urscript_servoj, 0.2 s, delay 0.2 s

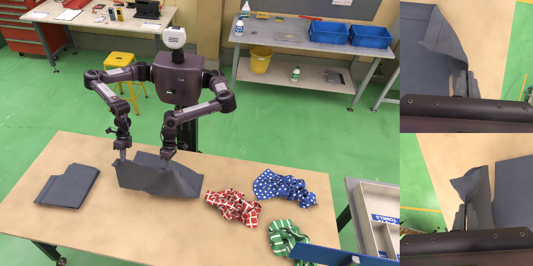R joints 108 42 -104 100 -72 -9 63, 590 -182 1090, 42 0 -91, -90 9 -42, 2. L joints 106 21 -108 95 -69 -10 66, 575 55 1050, 42 0 -91, 90 -13 42, 2. Torso joints 798. Base. Camera 1396 371 2217, -69 -12 -72, -19 98 1
servoj([1.8843, 0.7345, -1.8120, 1.7439, -1.2648, -0.1520, 1.0928]) # right
rq_move(249) # right
servoj([1.8499, 0.3731, -1.8810, 1.6613, -1.2109, -0.1822, 1.1517]) # left
rq_move(249) # left
set_torso([0.798])
set_base([0.000, 0.000, 0.0000])

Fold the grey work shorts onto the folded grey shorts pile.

servoj([1.8622, 0.6779, -1.8125, 1.7392, -1.2588, -0.1724, 1.1255]) # right
rq_move(255) # right
servoj([1.8608, 0.2597, -1.9692, 1.5867, -1.3001, -0.1625, 1.2587]) # left
rq_move(255) # left
set_torso([0.799])
